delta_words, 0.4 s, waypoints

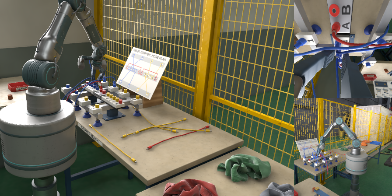R -326 567 1865, -21 91 35, -93 -8 -36, 24. Base. Camera 1599, 1 34 94, 100 -4 0

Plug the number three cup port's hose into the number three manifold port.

R left 27 up 45 near 58 tipnear 12 cw 29 tipleft 10 B500500500
